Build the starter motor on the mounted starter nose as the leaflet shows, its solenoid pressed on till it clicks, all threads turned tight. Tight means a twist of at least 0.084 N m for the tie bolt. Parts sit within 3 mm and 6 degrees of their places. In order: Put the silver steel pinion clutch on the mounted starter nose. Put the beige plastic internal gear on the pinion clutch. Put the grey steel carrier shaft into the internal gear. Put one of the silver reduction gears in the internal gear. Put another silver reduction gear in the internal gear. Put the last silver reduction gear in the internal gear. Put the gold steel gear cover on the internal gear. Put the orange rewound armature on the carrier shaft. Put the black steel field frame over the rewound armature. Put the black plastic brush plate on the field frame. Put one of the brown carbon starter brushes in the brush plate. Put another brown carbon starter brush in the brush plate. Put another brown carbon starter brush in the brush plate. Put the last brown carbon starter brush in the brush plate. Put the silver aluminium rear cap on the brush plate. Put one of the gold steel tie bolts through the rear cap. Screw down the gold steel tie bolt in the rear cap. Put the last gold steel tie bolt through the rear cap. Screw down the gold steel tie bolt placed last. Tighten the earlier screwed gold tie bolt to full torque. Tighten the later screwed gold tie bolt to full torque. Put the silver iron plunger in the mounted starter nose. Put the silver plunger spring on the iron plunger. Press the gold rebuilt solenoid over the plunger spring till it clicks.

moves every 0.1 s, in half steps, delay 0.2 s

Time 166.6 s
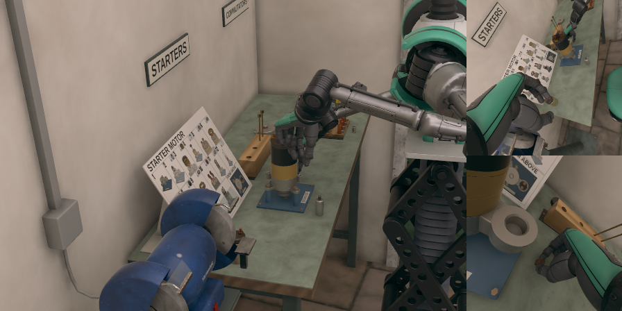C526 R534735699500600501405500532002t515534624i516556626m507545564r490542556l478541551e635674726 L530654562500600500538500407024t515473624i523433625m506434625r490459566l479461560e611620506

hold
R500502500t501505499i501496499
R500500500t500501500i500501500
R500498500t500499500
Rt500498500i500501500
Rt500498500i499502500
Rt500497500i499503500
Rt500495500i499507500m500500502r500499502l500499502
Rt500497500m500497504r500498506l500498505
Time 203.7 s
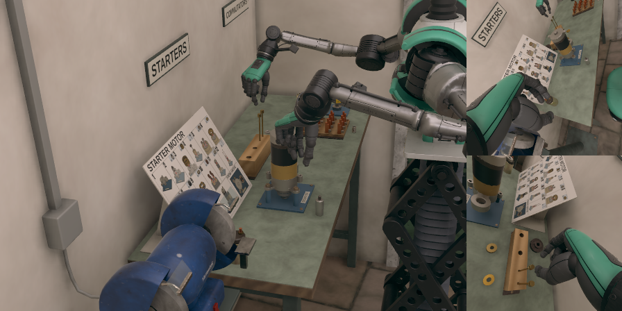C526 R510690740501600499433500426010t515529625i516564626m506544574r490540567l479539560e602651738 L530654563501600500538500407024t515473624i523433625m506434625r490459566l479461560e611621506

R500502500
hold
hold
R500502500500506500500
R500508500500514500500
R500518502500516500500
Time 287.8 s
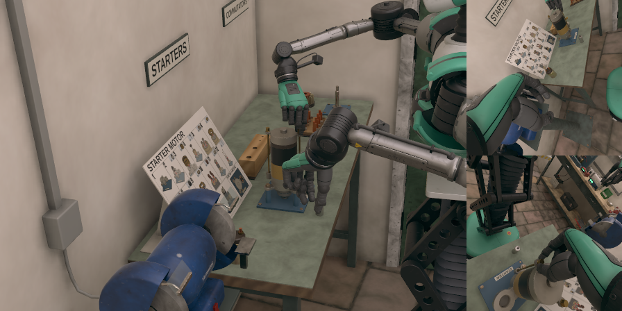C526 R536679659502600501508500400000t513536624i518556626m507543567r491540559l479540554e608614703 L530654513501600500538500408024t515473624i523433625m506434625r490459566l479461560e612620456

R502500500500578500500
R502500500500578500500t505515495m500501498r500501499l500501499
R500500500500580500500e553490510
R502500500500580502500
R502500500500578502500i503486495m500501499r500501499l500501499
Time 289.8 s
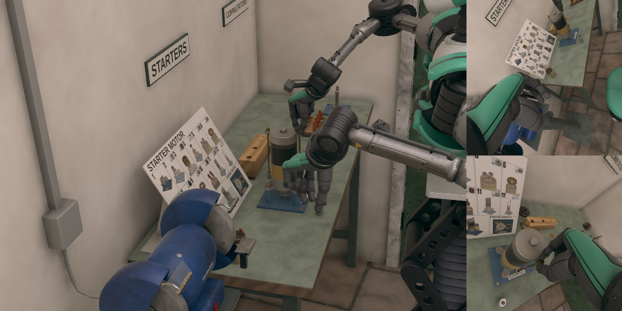C526 R536679660499600500468500595000t515535624i517556626m507545563r490543556l478542551e599612698 L531654513500600500538500408024t515473624i523433625m506434625r490459566l479461560e612621456

R498500498502556498500e456484468
R498500498502538498500
R498498498502524498500e482486486 Le498498500
hold
hold
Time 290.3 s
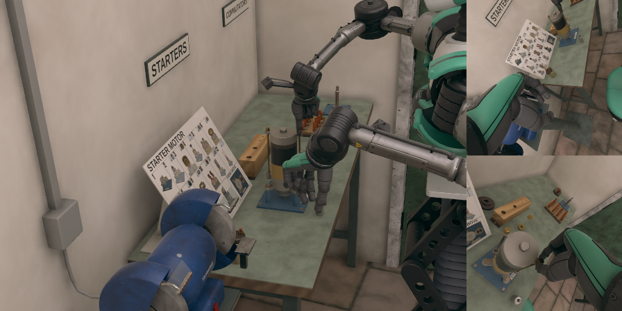C526 R537679659500600501513499599000t517536624i517556626m507545563r490543556l478542551e590610692 L531654513500600500538500408024t515473624i523433625m506434625r490459566l479461560e612620456

R498500500500500500500
hold
Rt503512496i501489496
R498500498500494498500t501504499i500496499
R498500498500490498500t500499500i500501500
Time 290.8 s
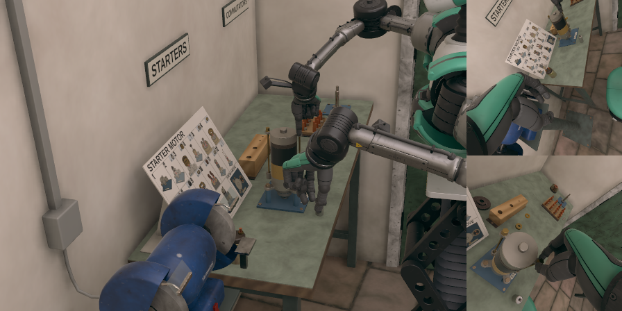C526 R537679659500600501514499599000t517535625i517556626m507545563r490543556l478542551e590610692 L531654513500600500538500408024t515473624i523433625m506434625r490459566l479461560e612620456

R498500500500488500500t500498500i501501500
R498500500500484500500t500498500i500501500
R500498500500474500500t500497500i500502500
R500498500500462500500t500496500i500503499
R500500500500442500500t500498500i500503499e535488522
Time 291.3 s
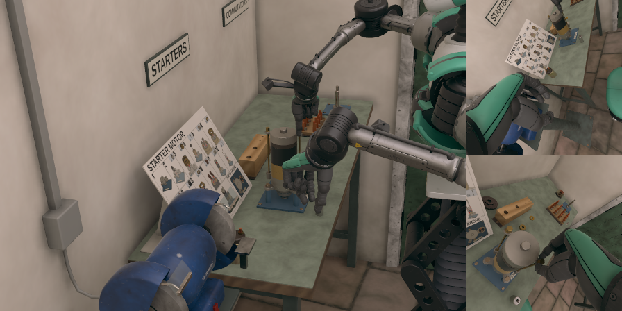C526 R536679659500600500500500600004t517533625i516559626m507545563r490543556l478542551e592609693 L530654513501600500538500408024t515473624i523433625m506434625r490459566l479461560e612620456

R500500500500422500500
R500498502500408502500e573488538
R500500502500400500500i500502501m500500501
R500502500500396500500m500499503r500498502l500499502
R500502500498396500500t499500500m500498503r500498503l501498502e600510532
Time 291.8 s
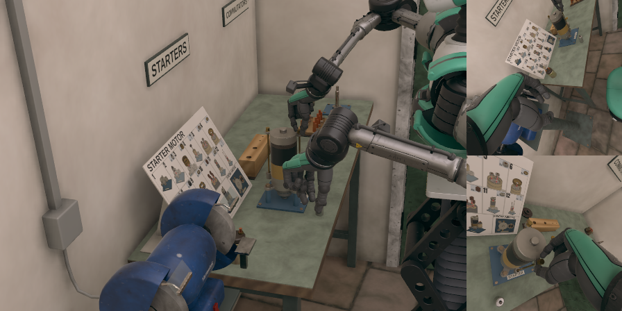C526 R536679659500600501434500575008t517531625i516562626m507545563r490543556l478542551e607607702 L531654513501600500538500408024t515473624i523433625m506434625r490459566l479461560e612620456

R502502500498396500500i499501500m500499503
R500502498498396500500l500500502
R500502500498406500500l500500501
R500502500498416500500
R500502502498422500500
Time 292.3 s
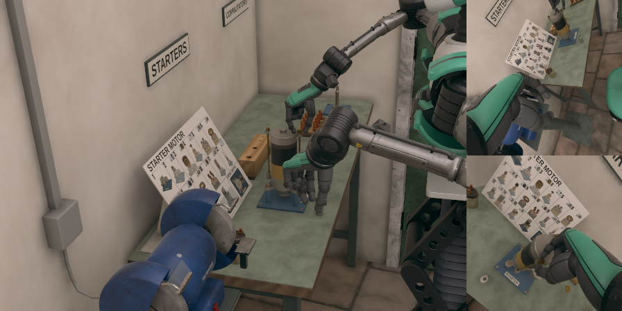C526 R536679659501600501400501492008t516531625i515563626m507544566r490541559l478541554e628610707 L531654513500600500538500408024t515473624i523433625m506434625r490459566l479461560e612620456

R498502502500424500500
R498502502500422500500
R498500500500418500500e468516499
R500500498498410500500i501500500
R500500498498402500500m500500502r500500502l500500502
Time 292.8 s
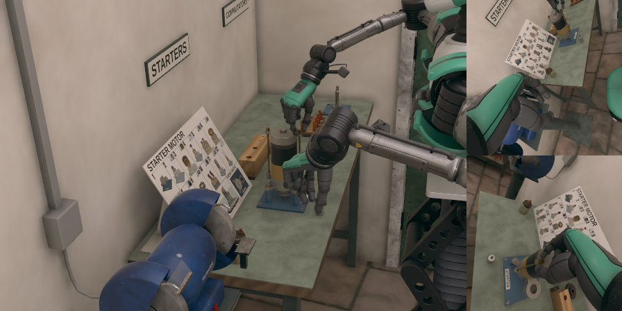C526 R536679659501600501430502429008t516531625i515563626m507544566r490541559l478540554e626611707 L531654513500600500538500408024t515473624i523433625m506434625r490459566l479461560e612620456

R500496498498398500500i500499500m499501503r500499504l501499503
R500498498500396500500t499501500m499501504r500499504l501498503
R500500498500394500500r500499504l501499503e410504467
R500500500500398500500m500500502
R500498500502404500500m500500502r500500502l500500502
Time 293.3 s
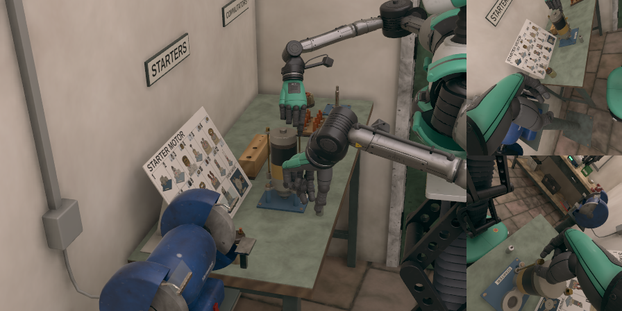C526 R536679659501600500515500401007t515531625i516563626m506545570r490540563l479539557e607614702 L530654513501600500538500408024t515473624i523433625m506434625r490459566l479461560e612621456

R502502500502416500500m500500502e436496463
R502500500502432500500m500500502r500500501
R500500502502452500500e465484476
R500502502502470500500m500499501
R500500502502484500500m500499501
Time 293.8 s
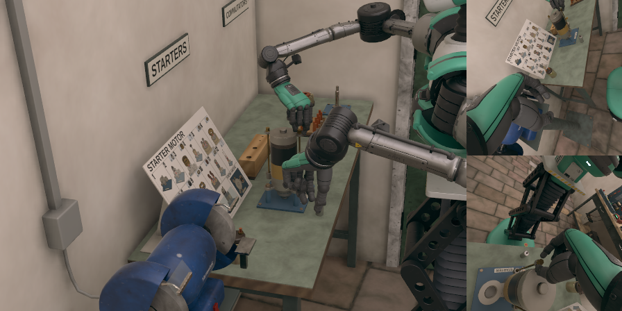C526 R537679659501600500574500433007t515532625i516563626m506545573r490540566l479539559e592613694 L530654513501600500538500408024t515473624i523433625m506434625r490459566l479461560e612620456

hold
R500500500500498500500t500499500m500500501
hold
hold
R500500500502506500500t500505500i501494500
R500500500502510500500i500494500
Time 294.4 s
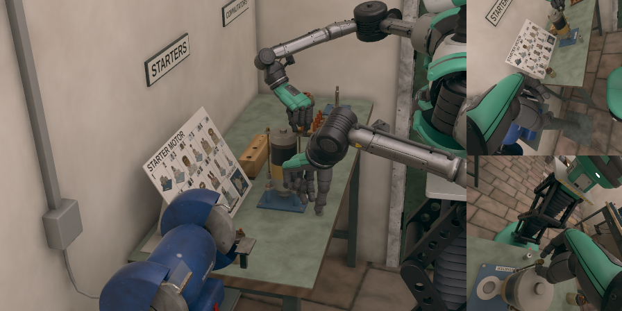C526 R537679659501600500579500439007t515532624i516563626m506544574r490540566l479539559e591613693 L530654513501600500538500408024t515473624i523433625m506434625r490459566l479461560e612620456

R500500502500508500500t500505500i500493500
Rt500501500i501493500
R500500500500508500500t501505498i501494498
R500500500500516500500t502510497i502489496m500500497r500501498l500501498
R500500502500530500500t502516494i502485493r500500497l501500497
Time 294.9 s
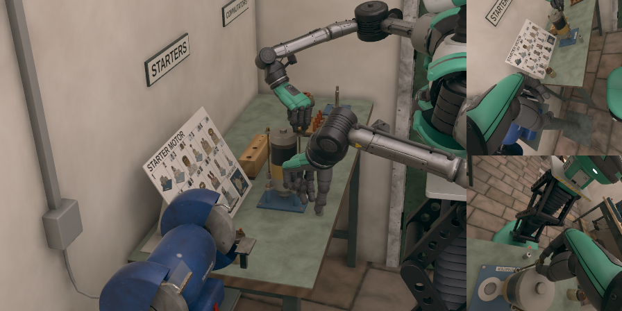C526 R537679659501600501576500435002t515534625i516557627m506544574r490540566l479539559e592613693 L531654513501600500538500408024t515473624i523433625m506434625r490459566l479461560e612620456

R500500502500544500500m500500497l501501497
R500500502500560500500t503516495i503485494m500500497r500500497l501501497e545498527
R502498500498570500500m500500497r500500497
R502498500498576500500m500500497l500500498
R502500500500576500500m500500497r500500497l500500498e568496531
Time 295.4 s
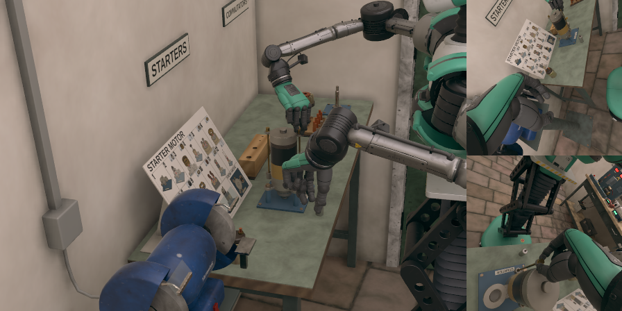C526 R536679659501600501545501411000t514536624i516556626m506544570r491540562l479540555e601613699 L530654513501600500538500408024t515473624i523433625m506434625r490459566l479461560e612620456

R502500500500576502500
R502498500500576502500m500500497r500501497l500501498
R502498500500578500500
R500500500500578500500t505515495m500500497r499501498l500501498e560492516
R500500500500576500500
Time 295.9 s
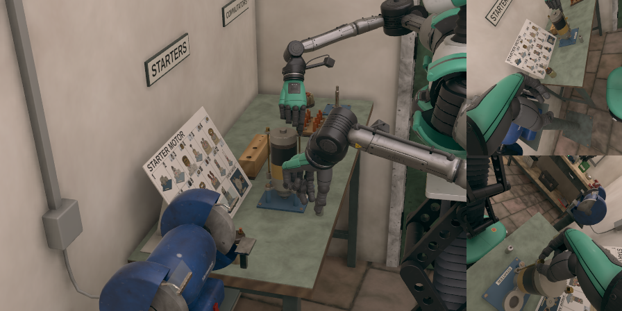C526 R536679659501600501477501403000t513536624i517556626m506544566r491541558l479541553e618613706 L530654513501600500538500408024t515473624i523433625m506434625r490459566l479461560e612620456

R502498500500576502500
R502500500500576502500m500501499r500502499
R502500498500576502500
R502500498500576500500e518490500
R500500498500576500500
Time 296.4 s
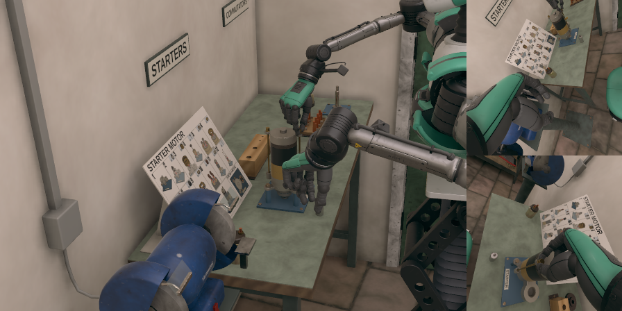C526 R536679659501600500419501441000t514536624i517556626m506545563r490542556l478541551e629611707 L530654513501600500538500408024t515473624i523433625m506434625r490459566l479461560e612620456

R500500498500578500500
R500500498502578500500
R500500498502578500500t506515495
R500500500502576500500
R500500500502576500500e436488487
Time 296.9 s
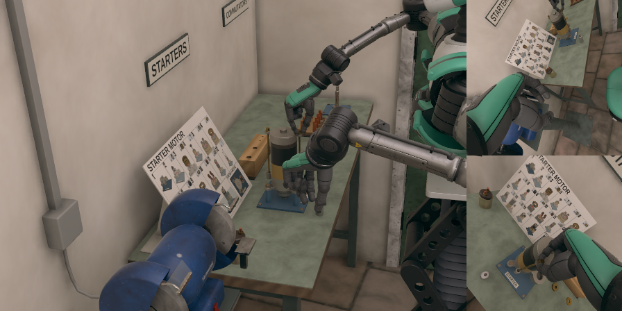C526 R536679659501600500400501507000t513536624i517556626m506545563r490543556l478541551e626610707 L531654513501600500538500408024t515473624i523433625m506434625r490459566l479461560e612620456

R500500500502578500500
R500500500502578500500t508515495
R500500498502578498500
R500500500502578498500e418492465
R498500498502576498500
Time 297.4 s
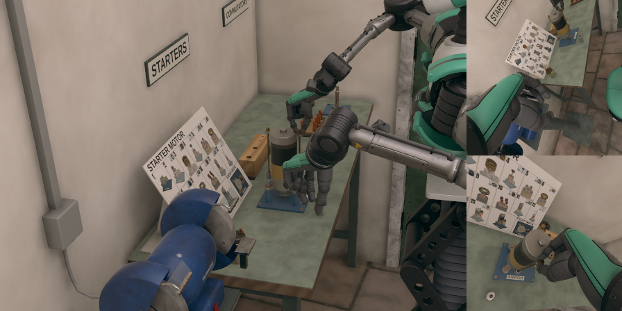C526 R536679659499600499428500570000t514536624i517556626m506545563r490543556l478541551e609609703 L531654513500600500538500408024t515473624i523433625m506434625r490459566l479461560e612621456

R498500498502576498500
R498500498502576498500
R500500498502568498500
R498500498502554498500e461498472
R498498498500538498500e474484481
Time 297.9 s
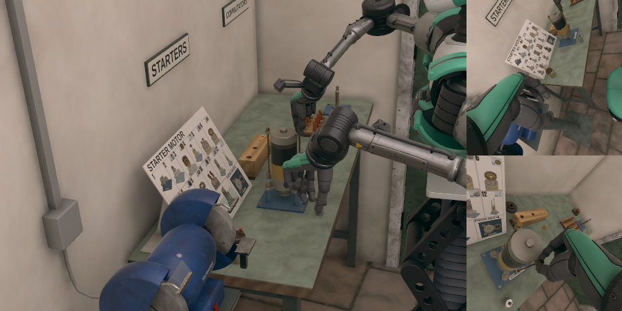C526 R536679659499600500489499599000t516536624i517556626m506545563r490543556l478541551e593611694 L531654513500600500538500408024t515473624i523433625m506434625r490459566l479461560e612620456

R500498500500522498500
R500500500500510498500
hold
hold
R498498500502496500500t502512496i501489496
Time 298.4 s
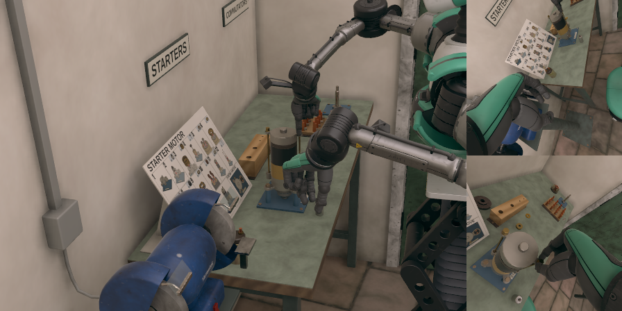C526 R537679659500600500514500599000t517536624i517556626m506545563r490543556l478541551e590609692 L531654513501600500538500408024t515473624i523433625m506434625r490459566l479461560e612620456

R498498500502490500500t501504499i500496499
R498500500500488500500t500499500i500501500
R498500500500486500500i500501500
R498500500500476500500t500498500i500502500e511488507
R500500500500462500500t500498500i500502500
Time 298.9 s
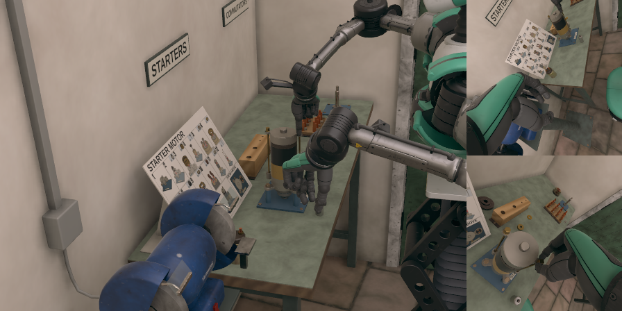C526 R536679659500600501508499600002t517534625i517558626m506545563r490543556l478541551e591609692 L531654513501600500538500408024t515473624i523433625m506434625r490459566l479461560e612620456

R502500500500442500500t500496500i500503500
R502500500500422500500t500498500
R500498500498408500500e575490542
R496500500498400500500t501500500i501502500
R496502500500396500500i500502500m500500501
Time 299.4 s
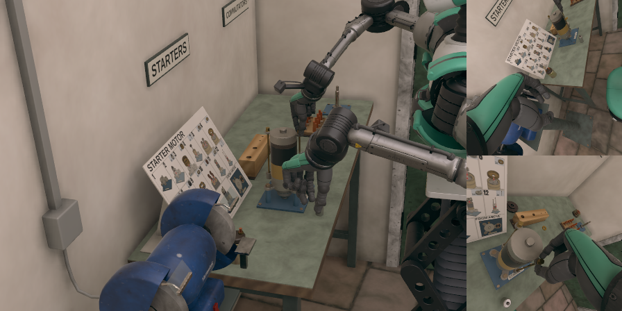C526 R537679659500600501458499591007t517531625i516560626m506545563r490543556l478541551e602606699 L531654513500600500538500408024t515473624i523433625m506434625r490459566l479461560e612620456

R500502500500396500500t499500500m500501503r500499502l501498502e602510533
R502502500498396500500
R502502500498398500500i499501500m500500502
R502502500498408500500m500499501r500500502l500500501e555506508
R500502500498418500500m500499501l500500501
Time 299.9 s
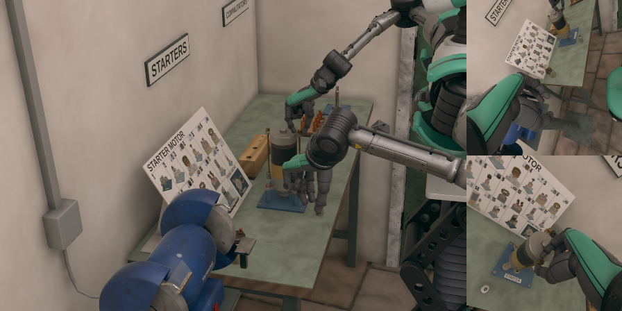C526 R536679659501600501402501519008t516531625i516562626m506546566r490542558l479540553e626609707 L531654513501600500538500408024t515473624i523433625m506434625r490459566l479461560e612621456

R498502500498422498500m500499501r500500502
R498502502500424500500m500499503r500500502l500500502
R500502502500424500500e484514500
R500500500500418500500r500499501e474528499 Le500498502
R500500500498410500500l500500501
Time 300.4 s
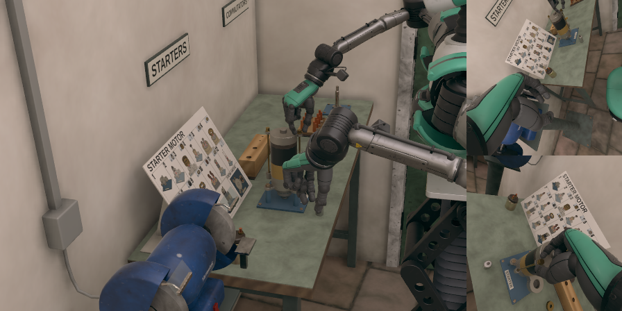C526 R536679659501600501415501448008t516531625i516563626m506544568r490542560l479539554e628609707 L531654513501600500538500408024t515473624i523433625m506434625r490459566l479461560e612620456

R500500500498404500500i500499500m500500502r500499501l500500502
R498498498498398500500r500500502
R500498496500396500500t499501500m500499503r500499503
R500500498500396500500m500500502r500500502l500500502
R500500500500398500500m500500502r500500502
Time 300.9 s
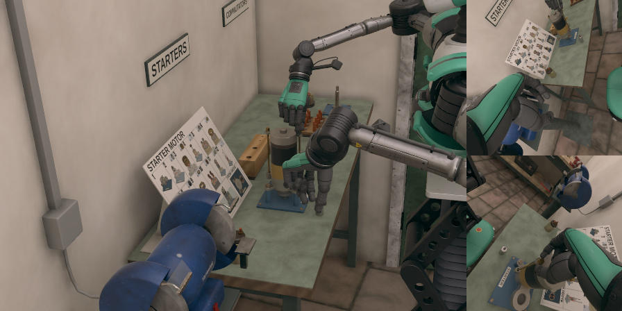C526 R536679659501600500484500401007t516531625i516562626m506544571r490541562l478539557e612614704 L531654513500600500538500408024t515473624i523433625m506434625r490459566l479461560e612620456

R502500500500406500500m500500502r500500502e422502462
R502500500502418500500l501500501
R500500502504434500500e446490468
R500500502502450500500
R500500502502468500500
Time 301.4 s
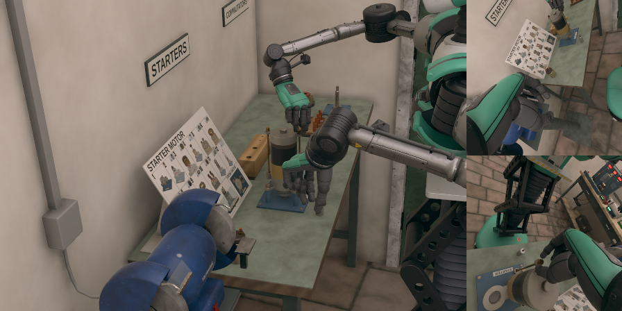C526 R536679659500600500562500422006t515532625i516562626m507543574r490540566l479539559e595615695 L530654513501600500538500408024t515473624i523433625m506434625r490459566l479461560e612620456

R500500500502484500500
hold
R500500500500498500500
hold
hold
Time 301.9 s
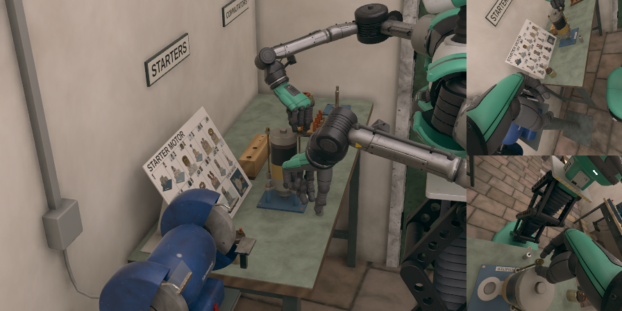C526 R536679659501600501577500436006t515532625i516562626m507543574r490540566l479539559e592614693 L530654513501600500538500408024t515473624i523433625m506434625r490459566l479461560e612620456

Rt500506500i500494500
R500500500500498500500
Rt500506500i501494500
R502500500500500500500t500503499
R502502502500506500500t500508497i501492497m500500499
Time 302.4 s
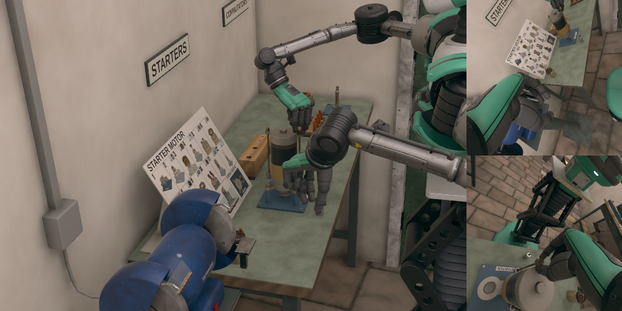C526 R536679659501600501578500437001t515535625i516558626m507543574r490540566l479539559e591614693 L530654513501600500538500408024t515473624i523433625m506434625r490459566l479461560e612620456

R500502502500516500500t501513495i502487495m500500497r500500497l500500498e507496505
R500500502500530500500t502517494i502485494
R502500502500546500500t502516495m500500497l501500497
R502500500500560500500m500500497r500500497
R502500500500570500500t504515495m500500497l501500498e552500531
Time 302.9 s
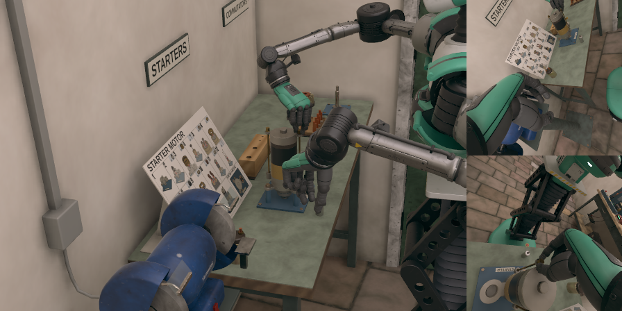C526 R536679659501600501563500422000t514536624i516557626m507543571r491540563l479539557e595614696 L530654513501600500538500408024t515473624i523433625m506434625r490459566l479461560e612620456

R500500500500576500500m500500497r500500497l500500498
R500500500500578500500e564492529
R500500500498578500500m500500497r499500497l500500498 Le500504500
R502500500498578502500
R502500500500578502500m500500497r500501498l500501498
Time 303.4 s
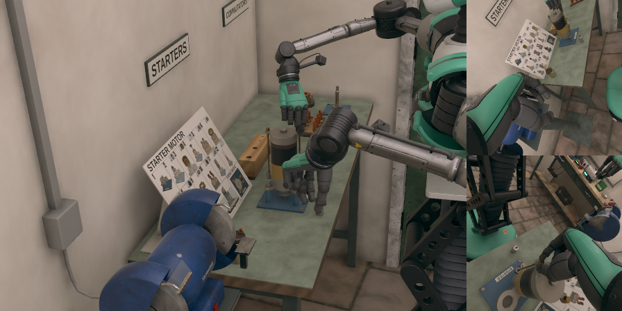C526 R536679659502600501500501400000t514536624i516557626m507543567r491540560l479539554e610613703 L530654513500600500538500408024t515473624i523433625m506434625r490459566l479461560e612620456

R500500500500576500500
R500500500500576500500
R500500500500578502500t504515495m500501498r499501499l500501499e549490509
R500500500500578502500
R502500500500576500500
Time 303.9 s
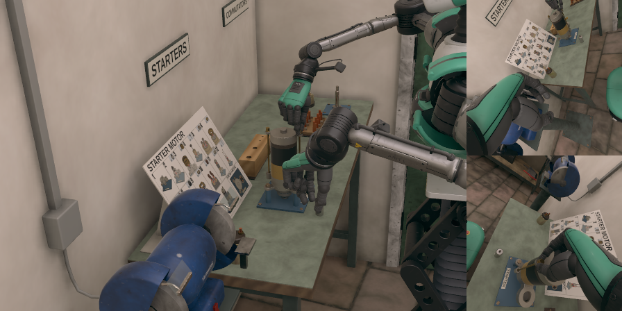C526 R536679659501600501435501424000t514536624i516557626m507544564r490541558l479541552e626613707 L531654513501600500538500408024t515473624i523433625m506434625r490459566l479461560e612620456

R502500498500576500500t504515495r500501499l500501499
R500500498500578500500
R500500500500578500500
R500500500500578500500
R500500498500578500500e460494498
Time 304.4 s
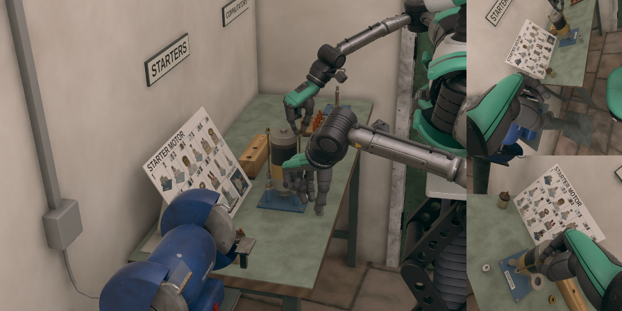C526 R536679659501600500401501484000t514536624i516557626m507545563r490542556l478542551e630612708 L531654513501600500538500408024t515473624i523433625m506434625r490459566l479461560e612620456

R500500500502578500500
R498500500502578498500
R500500500502580498500e424492484
R500500500502580498500
R498500500502578498500e417492475
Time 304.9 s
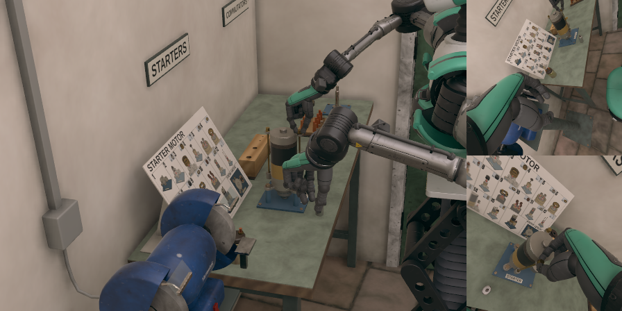C526 R536679659500600500415500552000t514536624i516556626m507545563r490542556l478542551e617611705 L531654513500600500538500408024t515473624i523433625m506434625r490459566l479461560e612620456

R500500500502578498500
R500500500502578498500t506516495r500501499
R500500500502580498500e432504465
R500500500500578498500
R500500500500568498500e450502467
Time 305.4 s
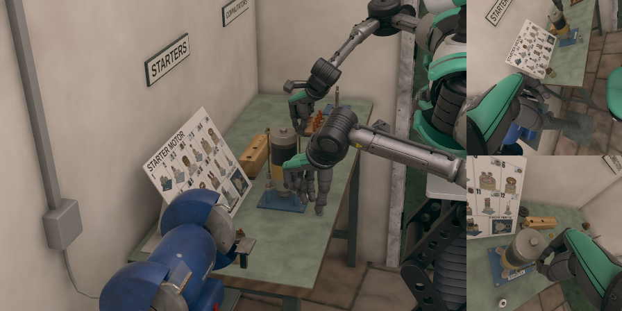C526 R536679659499600500469499595000t515536625i516556626m507545563r490543556l478542551e598611698 L531654513500600500538500408024t515473624i523433625m506434625r490459566l479461560e612621456

R500500500500556496500e461488472
R500498500502538496500
R500498500502524498500e482488486
hold
hold
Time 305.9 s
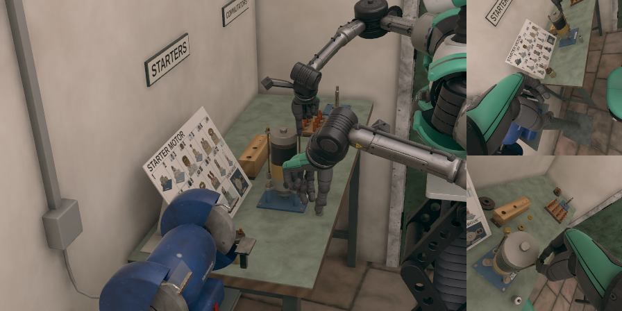C526 R536679659499600501513499599000t516536625i516556626m507545563r490543555l478542551e590610692 L531654513501600500538500408024t515473624i523433625m506434625r490459566l479461560e612621456

hold
hold
R498500500500496498500t503512496i502490496
R498500500500492498500t501504499i501497499
R498498500500488500500t500499500i500501500
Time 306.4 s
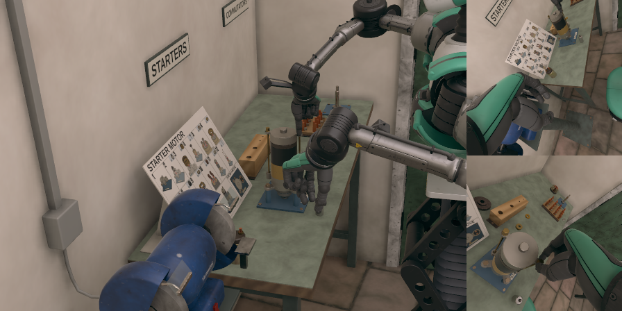C526 R536679659500600501513499599000t516536625i516557626m507545563r490543555l478542551e590609691 L531654513501600500538500408024t515473624i523433625m506434625r490459566l479461560e612620456

R498498500500484500500t500498500
R498500500500476500500t500498500i499501500
R500500500498462500500t500498500i499502500
R502500500500440500500t500496500i499504500e539484526
R502500502500422500500t500497500
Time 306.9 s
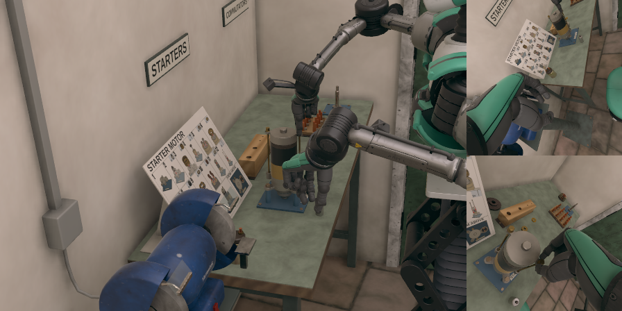C526 R536679659500600501493499600004t516533625i516559626m507545563r490543555l478542551e593608694 L530654513501600500538500408024t515473624i523433625m506434625r490459566l479461560e612620456

R500500500500408500500
R498500500500400500500i499503500e589498545
R500502500500396500500i500501500
R500502500498394500500
R502502500498394500500m500500502r500499502l500499501
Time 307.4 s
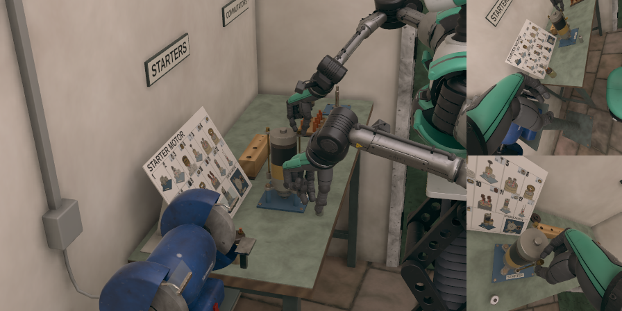C526 R536679659500600501421500561008t516530625i515562626m507545563r490543555l478542551e612606704 L530653513500600500538500408024t515473624i523433625m506434625r490459566l479461560e612620456

R502502500498396500500
R500502500498406500500
R500502500498416500500m500500502r500500502l500500501e526496503 Le500500498
R498502502500422500500l501500501
R498502502500424500500m500500502l501500501
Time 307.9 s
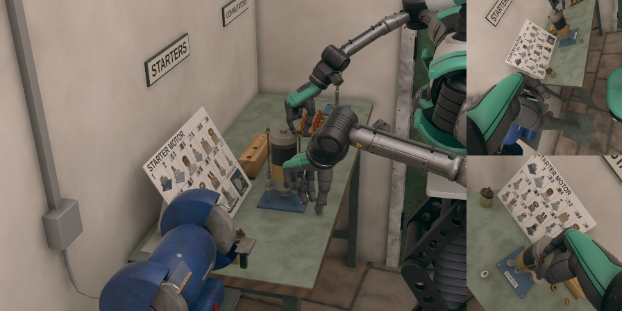C526 R536679659501600501403501477008t516530625i515562626m507544565r490542558l478541552e629609707 L531654513500600500538500408024t515473624i523433625m506434625r490459566l479461560e612620456

R500502500500426498500l501500501e482514500
R500500500500420500500m500499501l500499501e472528499 Le502504500
R500500500498408500500e457532495 Le500502502
R500500500498400500500
R500498498498396500500t500501500m500500502r500499502l500500502
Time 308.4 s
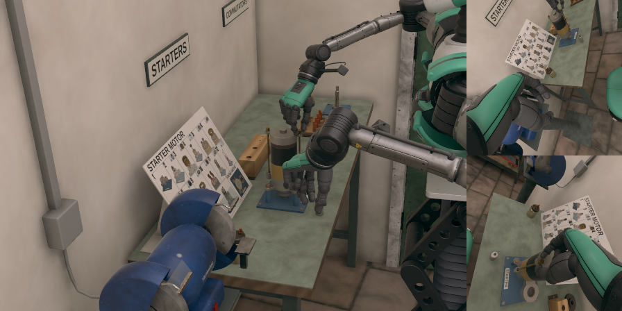C526 R536679659501600501443502418008t516530625i515562626m507544567r490542559l478540553e624613707 L531654513501600500538500408024t515473624i523433625m506434625r490459566l479461560e612621456

R500500498500394500500m499500505r500500503
R500498498500394500500r500501503e408506468
R500500498500398500500m499500505r500500503l500500502
R500500500502404500500m500500502
R500500502502416500500t499500500m500500502e431496461
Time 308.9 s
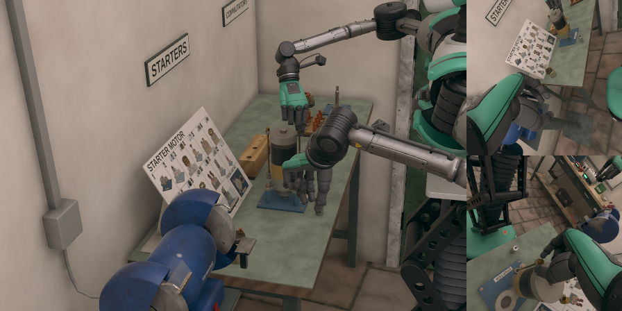C526 R536679659500600500533500406007t516531625i515562626m506543572r490542562l478540556e603616700 L530654513501600500538500408024t515473624i523433625m506434625r490459566l479461560e612621456

R500500502502432498500r500500502l500500502e448482465
R500500502502450500500r500500502
R500500502502468500500
R502502502502484500500r500499501l501499502
R502500500502494500500
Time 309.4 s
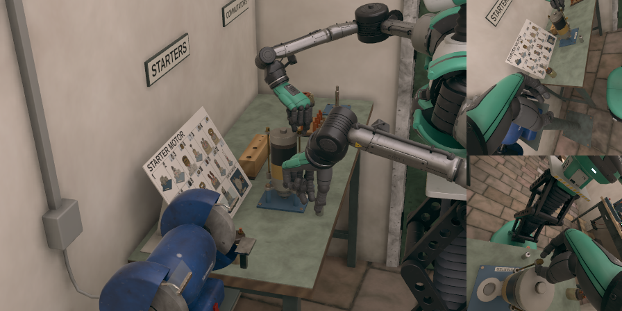C526 R536679659501600500578499438006t515531625i515562626m506543573r490541565l478540558e591614693 L530654513501600500538500408024t515473624i523433625m506434625r490459566l479461560e612620456

R500500500l501499501
hold
Rt500500499
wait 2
R500502502m500500501
hold
Rt500500501
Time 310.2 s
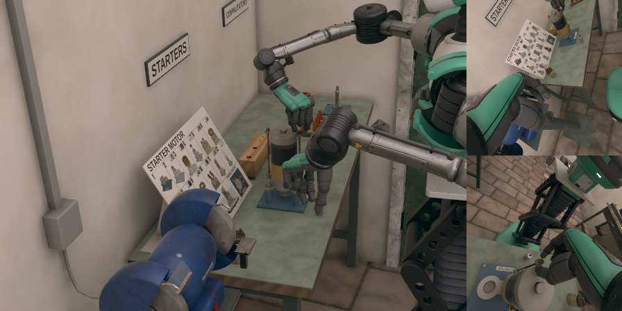C526 R536679659501600501580500440006t515532624i515562626m506543574r490540566l479539560e591614692 L530654513501600500538500408024t515473624i523433625m506434625r490459566l479461560e612620456

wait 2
Rt500502500i500497500
R500502500500502500500t500505500i501494500
Rt500505500
R502502500500502500500t500506500i501494500
R502502500500506500500t500506499i500499499
R502502500500514500500t500504499i500495499
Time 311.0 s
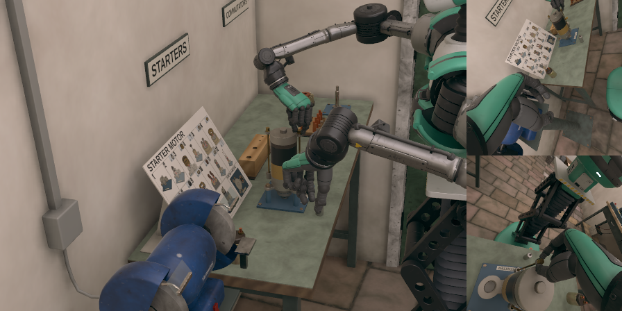C526 R536679659501600501579500439002t515535625i516559626m506543574r490540566l479539560e591614693 L531654513501600500538500408024t515473624i523433625m506434625r490459566l479461560e612620456

R500502502500530498500t501509497i501490497m500500498r500500499l500500499
R502502502498546500500t502514495i502485495m500500497r500500497l501500497
R502502500498562500500t503515494i503484493m500500497e541498528
R502502500500572500500t503515495m500500497r500500497
R500500500500576500500i503485494m500500497r500500497l500500497
